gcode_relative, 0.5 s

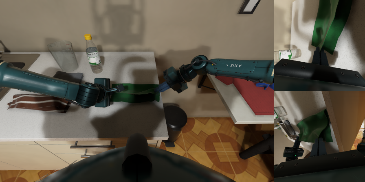R 516 -96 959, 2 71 -70, -15 -69 -70, 2. L 512 122 957, 70 -14 -70, -71 1 -70, 2. Base. Head 0 48. Camera 108 0 1407, 67 0 -74, 0 -100 0

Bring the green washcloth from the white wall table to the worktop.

T1 G91 G1 X-0.9 Y0.4 Z-1.5 A0.0 B0.0 C0.0 S2.9
T2 G91 G1 X0.0 Y-0.1 Z-1.3 A0.0 B0.0 C0.0 S2.9
